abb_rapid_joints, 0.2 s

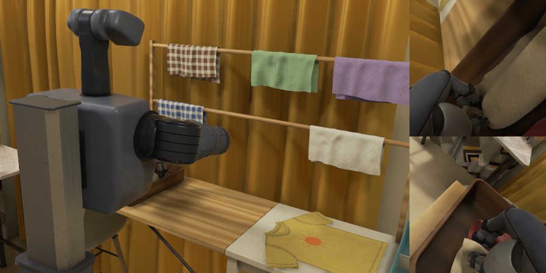R joints 76 -5 -104 70 90 -38 -16, 454 212 31, 0 0 -100, 3 100 0, 0, tips 15 42 122, 23 58 125, 6 57 124, -10 43 56, -22 42 51. L joints 67 35 -80 55 113 -57 -91, 650 209 30, 24 0 -97, 3 100 0, 0, tips 16 -43 122, 24 -57 125, 6 -54 123, -10 -43 56, -22 -42 51. Torso joints 702. Base. Camera -715 -689 680, 86 43 -28, 46 -89 4
T_ROB_R: MoveAbsJ [75.6,-4.6,-103.5,70.5,89.8,-37.8,-15.6], vmax, fine, tool0;
T_ROB_R: g_MoveTo 0.0;
T_ROB_R: Set_thumb [15.4,42.3,122.1];
T_ROB_R: Set_index [22.7,57.7,124.8];
T_ROB_R: Set_middle [5.7,56.8,124.0];
T_ROB_R: Set_ring [-10.5,42.9,55.8];
T_ROB_R: Set_little [-22.0,41.6,50.7];
T_ROB_L: MoveAbsJ [67.2,35.2,-79.6,55.4,113.3,-57.4,-91.2], vmax, fine, tool0;
T_ROB_L: g_MoveTo 0.0;
T_ROB_L: Set_thumb [16.5,-43.4,122.2];
T_ROB_L: Set_index [23.7,-57.0,125.1];
T_ROB_L: Set_middle [5.8,-53.6,123.0];
T_ROB_L: Set_ring [-10.2,-43.1,55.9];
T_ROB_L: Set_little [-21.9,-41.7,51.0];
Set_torso [701.7];
Set_base [0.0,0.0,0.0];

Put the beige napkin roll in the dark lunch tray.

T_ROB_R: MoveAbsJ [74.0,-4.6,-102.3,70.0,88.2,-38.5,-15.9], vmax, fine, tool0;
T_ROB_R: Set_thumb [16.6,53.4,117.8];
T_ROB_R: Set_index [21.7,50.7,122.4];
T_ROB_R: Set_middle [6.0,51.4,121.8];
T_ROB_R: Set_ring [-10.7,43.2,55.6];
T_ROB_R: Set_little [-21.5,41.6,50.7];
T_ROB_L: MoveAbsJ [66.8,34.5,-79.4,54.0,113.5,-57.4,-92.3], vmax, fine, tool0;
T_ROB_L: Set_thumb [16.7,-54.8,117.6];
T_ROB_L: Set_index [21.9,-48.0,121.8];
T_ROB_L: Set_middle [5.7,-49.9,121.1];
T_ROB_L: Set_ring [-10.3,-43.4,55.7];
T_ROB_L: Set_little [-21.3,-41.0,51.5];
Set_torso [703.1];
